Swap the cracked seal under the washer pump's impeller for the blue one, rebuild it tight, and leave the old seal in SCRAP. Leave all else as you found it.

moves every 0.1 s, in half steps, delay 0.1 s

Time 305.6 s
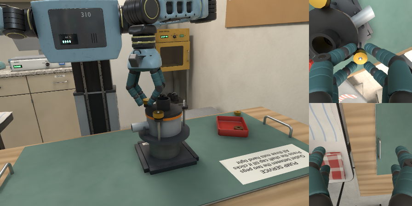C519 R382519359500600500599500517112t519434631i519566631m481566631r481434631e322469406 L491541382500600500400500506011t519514631i519486631m481486631r481514631e540480440

L500500502500370500500t500494500i500505500m500505500r500495500
L498500502500370500500t500494500i500505500m500505500r500495500
L498498502500370500500i500505500m500505500r500495500e500494500
L498498502500370500500t500496498i500505498m500505498r500495498
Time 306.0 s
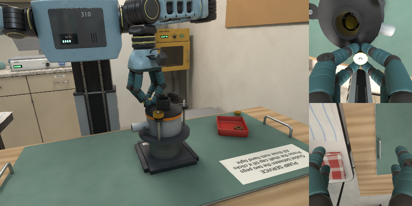C519 R382519359500600500599500517112t519434631i519566631m481566631r481434631e322469406 L491541381500600500425500433000t519506632i519492631m481492631r481508631e539480440

L500498502500378500500t500482490i500525485m500525486r500476486
L500500502500414500500t500471480i500540467m500539468r500461468
L501500504500464500500t500467473i500545456m500544456r500456457
L500498502500530500500t499470475i500543458m500542458r500459459
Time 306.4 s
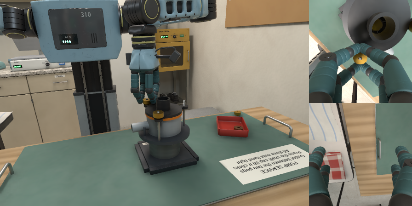C519 R382519359500600500599500517112t519434631i519566631m481566631r481434631e322469406 L491541381500600500481500402000t519502630i519496630m481497630r481503629e539479440

L500498502500582500500t499474481i500539467m500538467r500463468
L500498502500616500500t499477484i500536471m500534472r500466472e497500496
L501498504498628500500
L501500504498630500500t500474481i500540465m500538466r500462467
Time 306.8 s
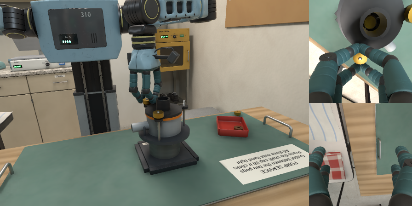C519 R382519359500600500599500517112t519434631i519566631m481566631r481434631e322469406 L491541381500600501446500416000t519502629i519494631m481496630r481504630e539480440

L500500502500630500500t500473479i500543460m500541461r500459461
L500500502500630498500t500472477i500544456m500542457r500458458e497498496
L500500502500630500500t499472478m500542458
L500498502500630500500
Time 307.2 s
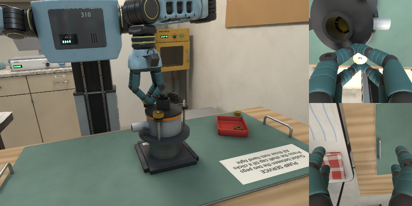C519 R382519359500600500599500517112t519434631i519566631m481566631r481434631e322469406 L491541382500600500401500489000t519500628i519493631m481496630r481504630e539480440

L500498502500630500500
L500498502500630500500
L500500502500630500500t500473479e500496500
L500500502500630500500i500546454
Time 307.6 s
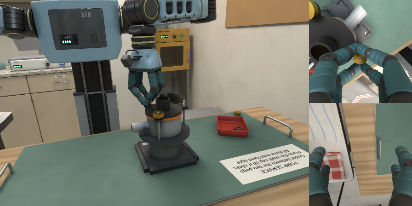C519 R383519359500600500599500517112t519434631i519566631m481566631r481434631e322469406 L491541382500600500422500562000t519500628i519492632m481496630r481504630e540480440

L500498502500630500500
L500498502500630500500
L500500500500630500500
L500500500500630500500
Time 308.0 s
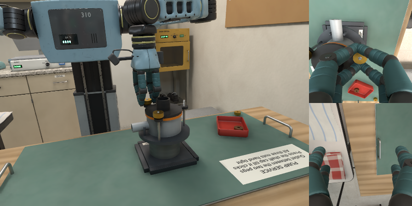C519 R383519359500600500599500517112t519434631i519566631m481566631r481434631e322469406 L491541382500600500489500599000t519500628i519492632m481496630r481504630e540480441

L500500502500622500500i500546455r500458459
L498498502500586500500t499481487i500538469m500534472r500466472
L501498504500544500500t499499498i500516489m500511492r500489492
Lt500513503i500496498m500492501r500508501
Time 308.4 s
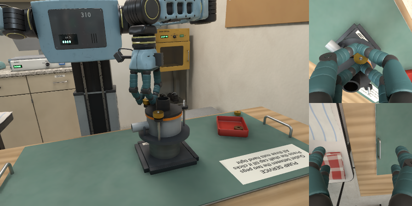C519 R382519359500600500599500517112t519434631i519566631m481566631r481434631e322469406 L491541381500600500551500586000t519500628i519492632m481497630r481503630e540481441

Lt500514503i500494499m500490501r500511501
Lt500511503m500490502r500511502
hold
Lr500503501
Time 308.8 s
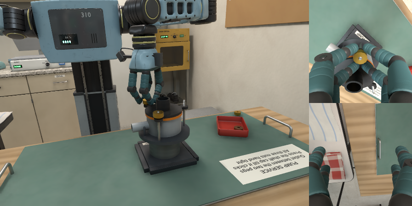C519 R382519359500600500599500517112t519434631i519566631m481566631r481434631e322469406 L491541382500600500554500584010t519513631i519487631m481488631r481513631e540481441

hold
hold
L498478502t500504500i500496500m500496500r500503500e498484498
L503458504500496500500r500503500
L522446515500470500500
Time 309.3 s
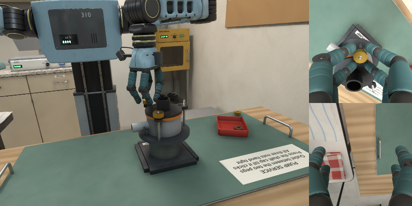C519 R383519359500600500599500517112t519434631i519566631m481566631r481434631e322469406 L491538382500600500553500585017t519517631i519483631m481484631r481516631e540479441

L545448530500438500500
L572464546500406500500
L585482556500386500500
L594496561500374500500
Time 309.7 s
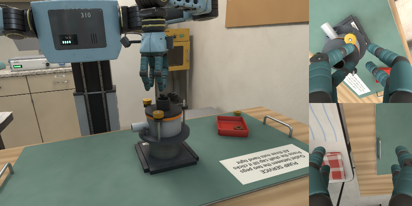C519 R382519359500600500599500517112t519434631i519566631m481566631r481434631e322469406 L499531387500600500517500599020t519518631i519482631m481482631r481518631e543478447

L594504561500370500500
L596516558502370500500
L594528559502370500500
L594538559502370500500
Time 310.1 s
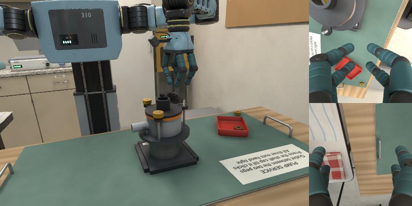C519 R383519359500600500599500517112t519434631i519566631m481566631r481434631e322469406 L518533398499600500435500576020t519518631i519482631m481482631r481518631e550482468

L594544561500370500500
L594546561500370498500
L594548561500370498500
L594548559502370500500
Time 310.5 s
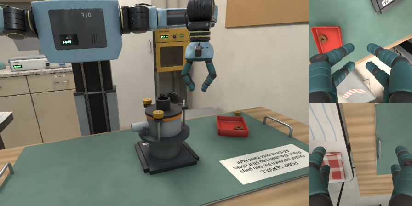C519 R383519359500600500599500517112t519434631i519566631m481566631r481434631e322469406 L535542408500600499400500507020t519518631i519482631m481482631r481518631e550485484

L594548559500370500500
Re502500498 L594548559500370500500e488512556
L594548561500370498500
L594548559502370498500
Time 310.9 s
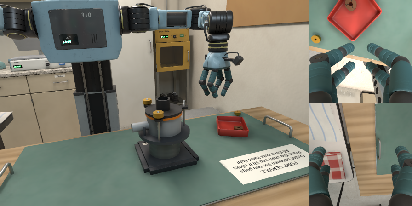C519 R383519359500600500599500517112t519434631i519566631m481566631r481434631e322469406 L550549417499600500419499441020t519518631i519482631m481482631r481518631e549485493

L592548559502372498500
L589546557500376498500
L585544554500382498500e493504519
L574540546500398498500e496508511
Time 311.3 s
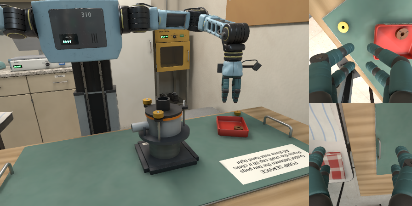C519 R383519359500600500599500517112t519434631i519566631m481566631r481434631e322469406 L568559428500600500492500400020t519518631i519482631m481482631r481518631e546486500

L558536538500416500500
L536534525500446498500
L516532514
L505522505500492498500
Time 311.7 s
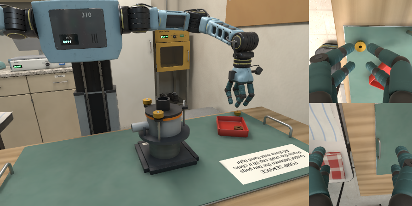C519 R383519359500600500599500517112t519434631i519566631m481566631r481434631e322469406 L576566434500600500531500405020t519518631i519482631m481482631r481518631e546487500

hold
hold
hold
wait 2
L496498501
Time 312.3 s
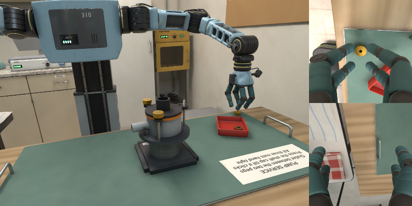C519 R383519359500600500599500517112t519434631i519566631m481566631r481434631e322469406 L576567434500600500532500405020t519518631i519482631m481482631r481518631e546487500

L496498499
hold
hold
hold
L498512502
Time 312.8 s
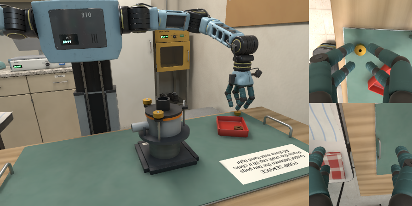C519 R383519359500600500599500517112t519434631i519566631m481566631r481434631e322469406 L576567433500600500532500405020t519518631i519482631m481482631r481518631e547487500

L498526502
L498530502
L498526502
L498518502
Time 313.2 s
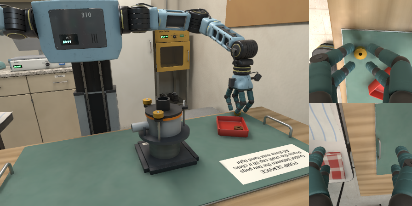C519 R383519359500600500599500517112t519434631i519566631m481566631r481434631e322469406 L576572433500600500532500405020t519518631i519482631m481482631r481518631e547487498

L496514503t500495500i500505500m500505500r500494500
L496510503
L498506502t500495500i500505500m500505500
L498504500t500495500i500505500m500505500r500494500
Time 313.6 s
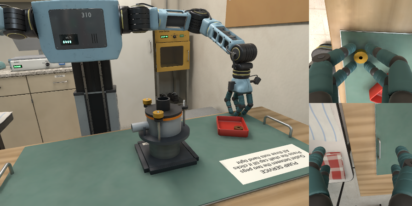C519 R383519359500600500599500517112t519434631i519566631m481566631r481434631e322469406 L576574434500600500532500405012t519514631i519486631m481486631r481513631e547487497

Lt500495500i500505500m500505500r500494500
Lt500495500i500505500m500505500r500494500
L498498502t500495500i500505500m500505500r500495500
Lt500495500i500505500m500505500r500496500
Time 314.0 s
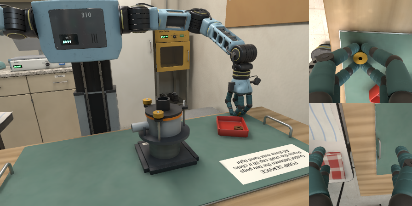C519 R383519359500600500599500517112t519434631i519566631m481566631r481434631e322469406 L576575433500600500532500405000t519508631i519491631m481492631r481507631e547487497

Lt500498499i500504498m500504498r500496498
Lt500494497i500511495m500510495r500488495
Lt500490495i500517492m500516492r500482491
Lt500489495i500517492m500517492r500482491
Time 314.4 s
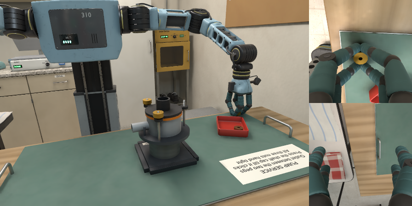C519 R383519359500600500599500517112t519434631i519566631m481566631r481434631e322469406 L576575433500600500532500405000t519506630i519494631m481494631r481505631e547487497

L498494500
L496482501
L493468497500496500500
L477454481500478500500
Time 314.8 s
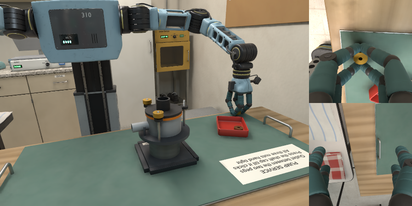C519 R383519359500600500599500517112t519434631i519566631m481566631r481434631e322469406 L576572433500600500532500405000t519505630i519494631m481494631r481505631e547487498

L458446464500458500500
L435442445500440500500
L423440431500428500500
L416438424500420502500
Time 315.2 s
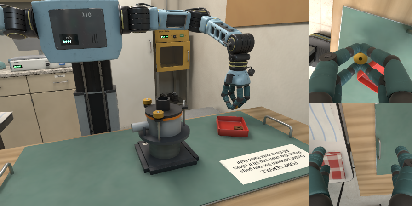C519 R383519359500600500599500517112t519434631i519566631m481566631r481434631e322469406 L567563425500600500560500420000t519505630i519494631m481494631r481505631e548486496

L413438422500416502500
L413438422500416502500
L413438422500416500500
L414438424500418500500
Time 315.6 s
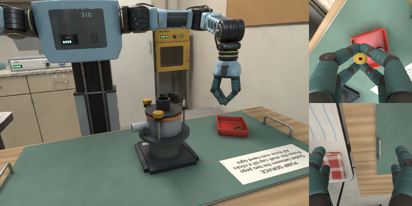C519 R383519359500600500599500517112t519434631i519566631m481566631r481434631e322469406 L552552411500600500591500459000t519505630i519494631m481494631r481505631e550485486

L414438424500416500500
Re500500500 L414438424498416502500e501480415
L415438422498416502500
L416438424498418500500
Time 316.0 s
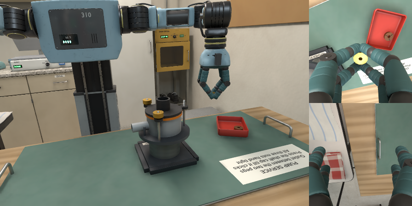C519 R383519359500600500599500517112t519434631i519566631m481566631r481434631e322469406 L537541397500600500600500508000t519505630i519494631m481494631r481505631e550483472

L416440424500418500500
L416448426498418500500
L418460427498420502500
L428478436498430502500e470480420
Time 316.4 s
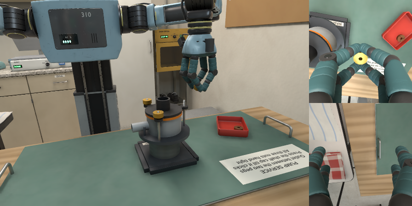C519 R383519359500600500599500517112t519434631i519566631m481566631r481434631e322469406 L523532383500600500584500554000t519505630i519494631m481494631r481505631e547478456

L440498448498442500500e472484435
L463516469498464500500
L482524487498482500500
L496520499
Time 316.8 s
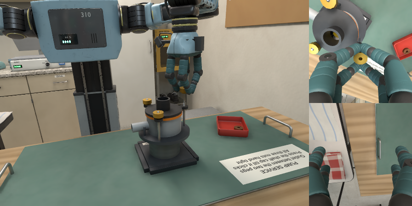C519 R382519359500600500599500517112t519434631i519566631m481566631r481434631e322469406 L515534376500600500567500574000t519505630i519494631m481494631r481505631e543477447

L500510502
hold
hold
hold
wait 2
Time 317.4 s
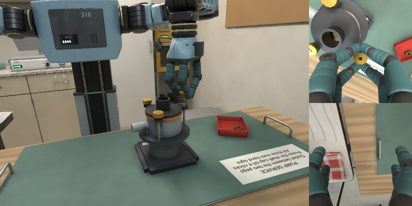C519 R383519359500600500599500517112t519434631i519566631m481566631r481434631e322469406 L515535376500600500567500575000t519505630i519494631m481494631r481505631e543477447

L501500504
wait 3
L498502502500498500500
L498504502500496500500
L500506502500494500500
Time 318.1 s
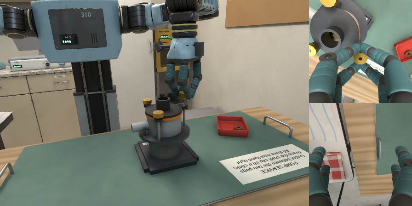C519 R383519359500600500599500517112t519434631i519566631m481566631r481434631e322469406 L515536376500600500566500575000t519505630i519494631m481494631r481505631e543478447

L500506502
L500508502500496500500
L498508502
L498508502
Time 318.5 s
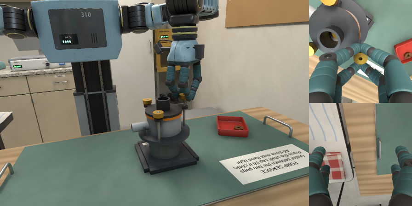C519 R383519359500600500599500517112t519434631i519566631m481566631r481434631e322469406 L515537376500600500564500577000t519505630i519494631m481494631r481505631e543478447

L498508502
L500510502
L500512502
L498512502
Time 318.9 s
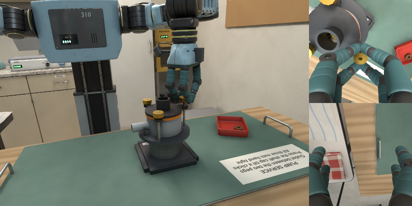C519 R383519359500600500599500517112t519434631i519566631m481566631r481434631e322469406 L515539376500600500564500577000t519505630i519494631m481494631r481505631e543479447

L498508502
L498504502
Lt500492496i500514493m500514493r500485492
Lt500493497i500511495m500512495r500487494
hold
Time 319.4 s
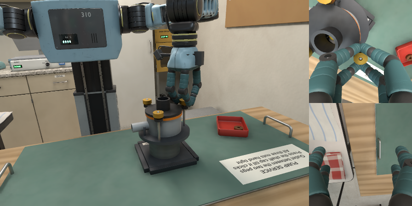C519 R383519359500600500599500517112t519434631i519566631m481566631r481434631e322469406 L515540376500600500564500577000t519505630i519494631m481494631r481505631e543479447

hold
L498500502500546500500t499487493i500520488m500521488r500478487
L500500502500594500500t499479487i500532477m500533477r500467476
L500500502500628500500t500476484i500536472m500536471r500463470
L500498502500636500500t500474482i500538468m500537468r500462467
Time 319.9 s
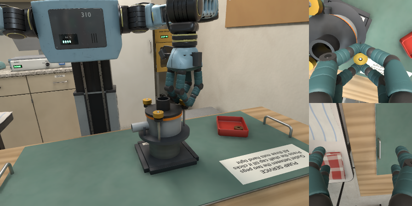C519 R383519359500600500599500517112t519434631i519566631m481566631r481434631e322469406 L515541376500600500590500543000t519503629i519496630m481496630r481503631e543480447

L498498502500636500500t500473480i500539464m500540463r500459462e497500494
L498498502500636500500t500471477i500542458m500542458r500457456
L498498502500638500500
L498498502500638498500
